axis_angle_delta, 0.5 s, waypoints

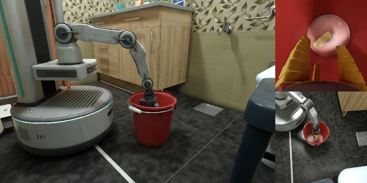R 543 -2 109, 15 0 -99, -76 -64 -12, 80. Camera 503 -894 601, -6 94 -32, 100 6 -1

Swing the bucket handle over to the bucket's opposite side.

position: -4.9 -4.5 16.9; rotation: -0.26 -0.07 0.96 10.6; gripper: 7.9
